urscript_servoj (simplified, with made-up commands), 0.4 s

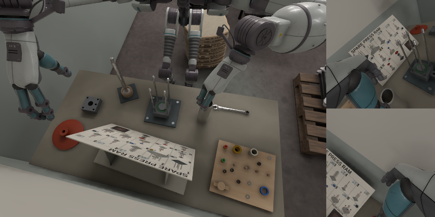R joints 142 52 -73 96 -102 91 -139, 799 -278 385, 0 0 -100, 100 2 0, 119, tips 21 -14 152, 30 130 154, 6 130 155. L joints 133 64 -79 127 80 -69 36, 651 176 207, 4 -2 -100, -86 50 -4, 63, tips 21 -16 153, 33 -99 155, 9 -99 155. Torso joints 284. Base. Camera 999 88 789, -42 -13 -90, -16 98 -6
right: servoj([2.4835, 0.9112, -1.2793, 1.6722, -1.7828, 1.5851, -2.4310])
right: rq_move(0)
right: set_thumb([0.021, -0.014, 0.152])
right: set_index([0.030, 0.130, 0.154])
right: set_middle([0.006, 0.130, 0.155])
left: servoj([2.3220, 1.1241, -1.3851, 2.2152, 1.4024, -1.2071, 0.6251])
left: rq_move(119)
left: set_thumb([0.021, -0.016, 0.153])
left: set_index([0.033, -0.099, 0.155])
left: set_middle([0.009, -0.099, 0.155])
set_torso([0.284])
set_base([0.000, 0.000, 0.0000])

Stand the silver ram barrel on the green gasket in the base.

left: servoj([2.2905, 1.1299, -1.3943, 2.2219, 1.3748, -1.1847, 0.6251])
left: rq_move(116)
left: set_thumb([0.021, -0.015, 0.153])
left: set_index([0.033, -0.100, 0.155])
left: set_middle([0.009, -0.100, 0.155])
set_base([0.000, 0.000, 0.0001])
